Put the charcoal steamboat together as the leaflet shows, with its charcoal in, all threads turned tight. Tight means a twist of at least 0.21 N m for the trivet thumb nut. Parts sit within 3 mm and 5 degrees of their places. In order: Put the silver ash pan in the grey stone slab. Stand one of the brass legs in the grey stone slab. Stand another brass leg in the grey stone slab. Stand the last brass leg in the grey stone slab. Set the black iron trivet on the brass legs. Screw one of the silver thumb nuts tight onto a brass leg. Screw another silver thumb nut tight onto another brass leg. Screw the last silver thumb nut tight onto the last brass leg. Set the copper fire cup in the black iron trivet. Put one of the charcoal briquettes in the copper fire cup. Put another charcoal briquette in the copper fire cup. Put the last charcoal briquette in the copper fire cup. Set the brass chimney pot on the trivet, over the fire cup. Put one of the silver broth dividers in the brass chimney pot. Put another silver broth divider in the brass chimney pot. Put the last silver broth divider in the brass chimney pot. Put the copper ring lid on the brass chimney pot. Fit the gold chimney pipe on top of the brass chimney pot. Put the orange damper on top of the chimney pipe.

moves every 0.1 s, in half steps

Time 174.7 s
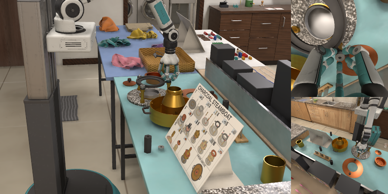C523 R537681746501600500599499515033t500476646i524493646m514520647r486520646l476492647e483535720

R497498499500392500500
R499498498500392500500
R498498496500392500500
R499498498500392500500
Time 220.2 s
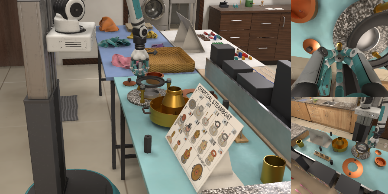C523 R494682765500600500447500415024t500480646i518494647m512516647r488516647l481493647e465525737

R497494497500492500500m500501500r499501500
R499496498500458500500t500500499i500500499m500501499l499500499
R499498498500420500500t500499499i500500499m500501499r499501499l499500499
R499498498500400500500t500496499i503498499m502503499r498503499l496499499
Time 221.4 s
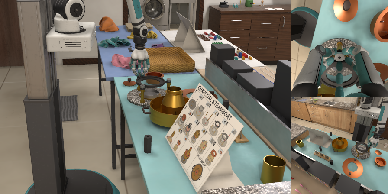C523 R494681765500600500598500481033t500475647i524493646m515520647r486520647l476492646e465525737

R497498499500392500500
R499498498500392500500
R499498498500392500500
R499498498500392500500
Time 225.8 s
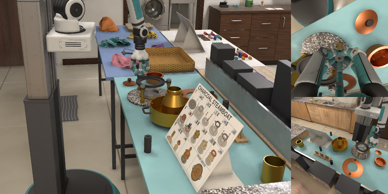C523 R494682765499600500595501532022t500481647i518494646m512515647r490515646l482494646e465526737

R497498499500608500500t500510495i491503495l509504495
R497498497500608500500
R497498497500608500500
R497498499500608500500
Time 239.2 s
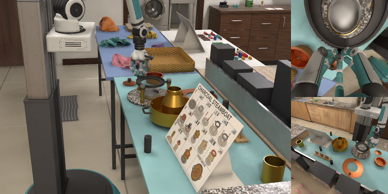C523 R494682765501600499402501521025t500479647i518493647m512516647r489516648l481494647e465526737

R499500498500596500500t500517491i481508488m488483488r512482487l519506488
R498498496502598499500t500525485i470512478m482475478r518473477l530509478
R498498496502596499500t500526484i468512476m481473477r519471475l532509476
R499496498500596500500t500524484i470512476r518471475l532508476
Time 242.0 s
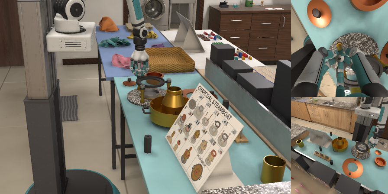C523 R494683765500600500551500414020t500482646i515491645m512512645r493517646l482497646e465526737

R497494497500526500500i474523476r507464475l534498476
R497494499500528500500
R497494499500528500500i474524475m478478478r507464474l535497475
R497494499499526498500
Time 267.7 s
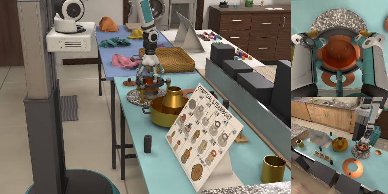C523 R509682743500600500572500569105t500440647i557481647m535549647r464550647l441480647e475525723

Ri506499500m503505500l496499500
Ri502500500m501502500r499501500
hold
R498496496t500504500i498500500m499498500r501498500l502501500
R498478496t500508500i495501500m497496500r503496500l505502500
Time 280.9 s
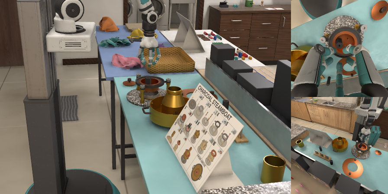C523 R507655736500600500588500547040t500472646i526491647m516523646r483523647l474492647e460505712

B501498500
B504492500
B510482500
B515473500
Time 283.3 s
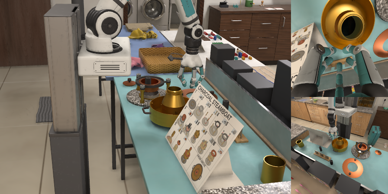C523 R556656659499600500588500547040t500472646i526491647m516523646r483523647l474492647e510506633

hold
hold
hold
hold
R509486505t500497500i503499500m502502500r499502500l497499499
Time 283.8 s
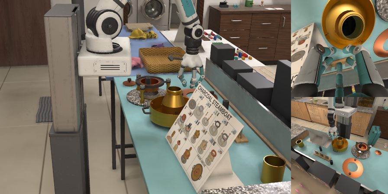C523 R556655658499600501588500547040t500472646i526491647m516523646r483523647l474492647e510505633

R522476512r498502500
R549486530t500497500l497499500
R573504546
R590520561r500501500
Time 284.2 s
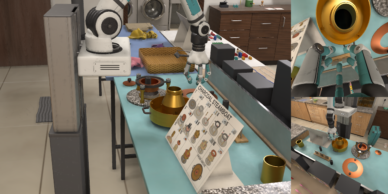C523 R566653664499600500588500547045t500469646i529490647m518524646r482524647l471491647e513509635

R596530565
R597536562
R596540560
R594546561
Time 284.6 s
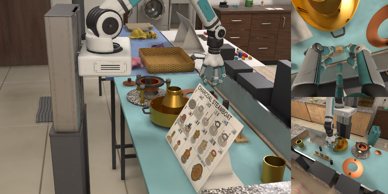C523 R587661678499600500588501547046t500469646i529490647m518525646r482525647l470491647e525525643

R592552560501502497500
R585558554
R576564549
R556570536
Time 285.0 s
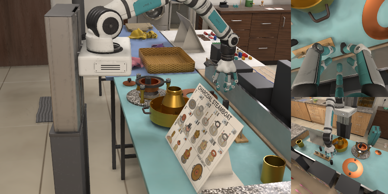C523 R606674691499600500589501546046t500469646i529490647m518525646r482525647l470491647e535550650

R532572521
R514558507501502497500
R503540501
R499520498
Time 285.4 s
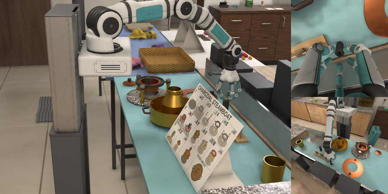C523 R611687694499600500589500546046t500469646i529490647m518525646r482525647l470491647e538566651

hold
hold
hold
hold
R497510499500498500500t500503500i497501500m498498500r502497500l503501500
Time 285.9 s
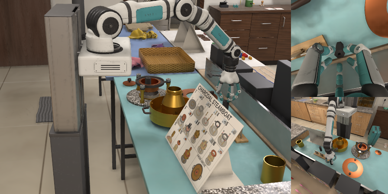C523 R611688694500600500589500546046t500469646i529490647m518525646r482525647l470491647e538566651

R495522498500496500500t500505500i495502500m497497500r503496500l505501500
R495526498m497497500r503496500
R497520499t500505500i495502500m497496500r503495500l505502500
R497512497t500505500i495502500m498496500r503495500l505502500
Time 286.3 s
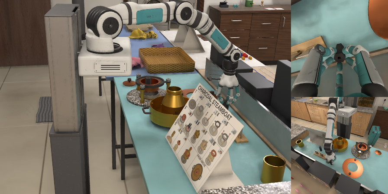C523 R610692694500600500588500547037t500473646i525492647m516522646r485522647l475492647e538571652

Rt500505500i495502500m498496500r503495500l505502500
Rt500505500i495502500m497496500r503495500l506502500
Rt500499500i499500499m497496500r501499499l501500499
Rt500502499i496501498m498498499r503496498l504501498
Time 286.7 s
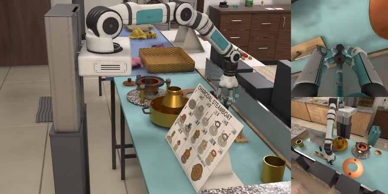C523 R610693694500600500588500547030t500477647i522493648m514518647r487518648l478493648e538571652

R497498499500498500500t500506497i491502495m496495496r505493495l508502495
Rt500510495i487504494m494492494r508490494l513504494
Rt500510495i487504493m494491494r508489493l513504493
Ri487504494l513504494
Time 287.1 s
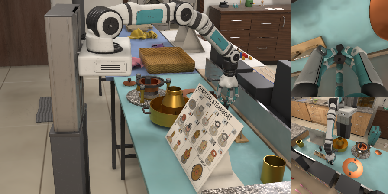C523 R610694694500600500588500548027t500478646i521494646m513517646r488517646l479494646e538571652

Rr507489494l513503494
hold
R497496499
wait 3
R497472499
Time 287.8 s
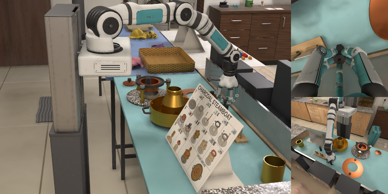C523 R610693694500600500588500548027t500478646i520494646m513517646r488517646l479494646e538571652

R492448501
R469428513499496498500
R438422528500492500500i487503494r506489494l513502494
R413424542500490500500
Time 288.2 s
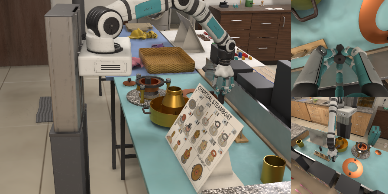C523 R602678698501600500586499551027t500478646i520494646m513517646r488517646l479494646e534556653

R397434549500488500500
R388444554500484500500
R386450555501482502500
R385456556499482503500
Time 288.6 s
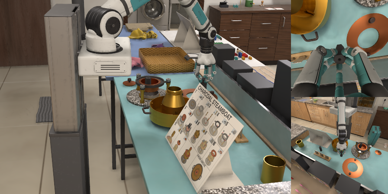C523 R578667710501600500579499561027t500478646i520494646m512517646r487517646l479494646e523537659

R385458556499482503500
R383460557501480502500
R383464557501480502500
R381468557500480500500
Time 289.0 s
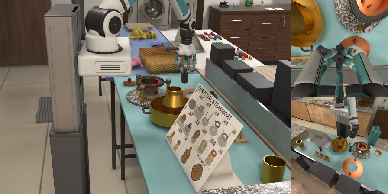C523 R553660723500600500570500572027t500478646i520494646m512517646r487517646l479494646e509527664

R381470557500478500500
R382474559501478502500
R382478559501478502500
R379486558501478502500i487502494m495491496l513502494
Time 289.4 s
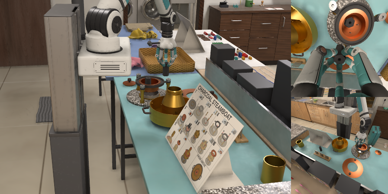C523 R528655736500600500557500582027t500478646i520494646m512517646r487517646l479494646e496522669

R381492557500478500500
R392508553500480500500
R408528544501482502500
R440552527501488502500
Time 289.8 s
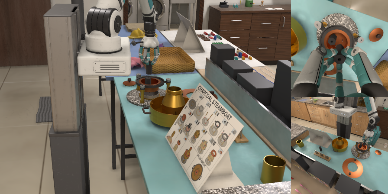C523 R507659747500600500545500589027t500478646i520493646m513517646r487517646l479494646e485524676

R470568512
R490562502
R497544499
R501522497
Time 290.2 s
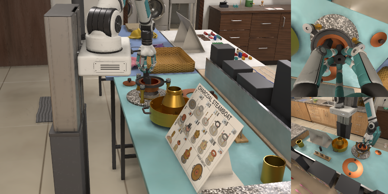C523 R504671748500600500544500590027t500478646i520493646m513517646r487517646l479494646e484532682

hold
R499498498
Rt500510495i487502494r506490495l513501494
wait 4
R501498497
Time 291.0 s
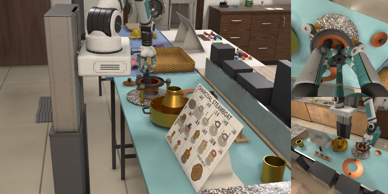C523 R504672748500600500544500590027t500478646i520493646m513517646r487517647l479493646e484533682

hold
hold
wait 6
R499498498500498500500
R502502499
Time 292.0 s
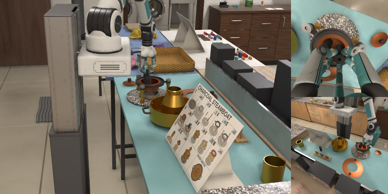C523 R505672748500600500544500590027t500478646i520493646m513517646r487517647l479493646e484533682

R504504500
R504506498
R501508497
R498508496
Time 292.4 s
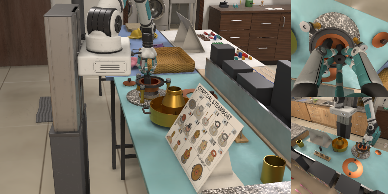C523 R505674748500600500544500590027t500478646i520493646m513517646r487517647l479493646e485535683

R497506499i487501494m496492495r505491495
hold
hold
hold
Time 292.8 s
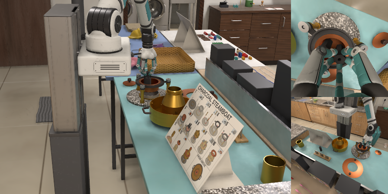C523 R505674748500600500544500590027t500478646i520493646m513517646r487517646l479493646e485535683

hold
R498508496
R498518496
R499522498
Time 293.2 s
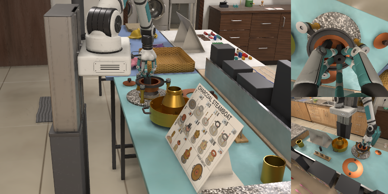C523 R505677748500600500544500590027t500478646i520493646m513517646r487517646l479493646e485537684

R499518498
R499510498
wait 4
Rt500505497i493501497m498496498r502495498l507500497
Rt500499500i499500500m500499500r500499500l501500500
R498498496i501500500m500501500r500501500l499500500
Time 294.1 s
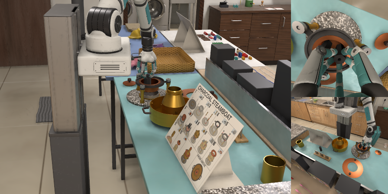C523 R505679748500600500544500590028t500477646i521493647m513517646r487517647l479493647e486539685

Rm501501500r500501500
R499498498t500499500i501500500r499501500l499500500
Rm501501500l499499500
Rt500496500i504498500m502503500r497503500l496498500
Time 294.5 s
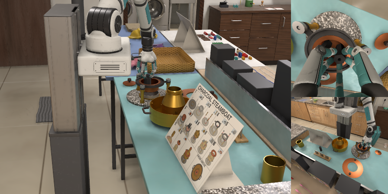C523 R505679748500600500544500590031t500475647i522493647m514518646r486519647l477493647e485539684

hold
Rt500498500r498503500
Rt500501500i501500500l499500500
R499482498t500498500i503499500m502503501r498504500l497499500
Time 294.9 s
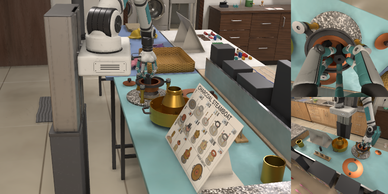C523 R505679748500600500544500590038t500472647i526491647m516521646r484521647l474492647e485539684

R500460496t500497500i504499500m502504501l497499500
R509446485
R521446468t500498500
R540454440500496500500m501501500
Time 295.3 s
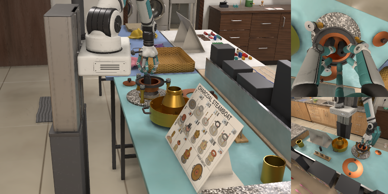C523 R508670745500600500544500590045t500470647i529490647m518524647r482525647l471491647e486531680

R560462415500488500500
R572470401498484501500
R575476398498484501500
R576482395500486500500
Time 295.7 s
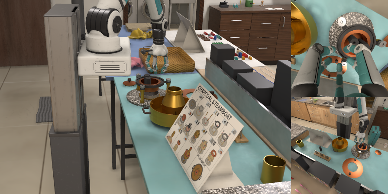C523 R522663726499600500535500594045t500469647i530490647m518525647r482525647l471491647e493520669

R575484393500488500500
R575486393499488498500
R576488395499490498500
R574490396499490498500
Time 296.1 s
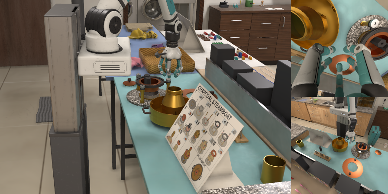C523 R538661704499600501526500596045t500469647i530490647m518525647r482525647l471491647e502514657

R574492396497490499500
R575494393497492499500
R575496394500492500500
R575498393500492500500
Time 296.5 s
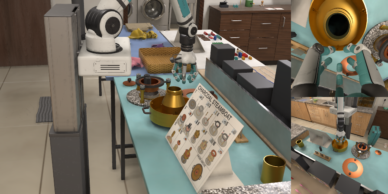C523 R555660682499600501520500598045t500469647i530490647m518525647r482525647l471491647e511512646

R576498395499492498500
R574502396499492498500
R574504396499492498500
R573508394497492499500
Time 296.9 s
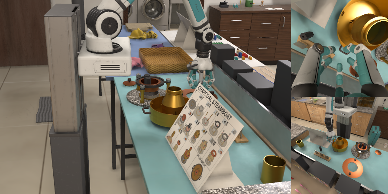C523 R571660660499600501514499599045t500469647i530490647m518525647r482525647l471491647e519513634

R576512395497490499500
R574520396499488498500
R573528399499488498500
R562544410499486498500
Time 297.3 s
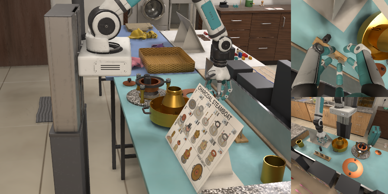C523 R587665638500600500506500600045t500469647i530490647m518525647r482525647l471491647e529520623

R551562425499484498500
R534576451499488498500
R516582476
R502570495
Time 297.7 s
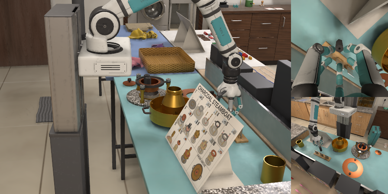C523 R596680626500600500497500600045t500469647i530490647m518525647r482525647l471491647e539533618

R497550499
R498528501
R497510499
hold
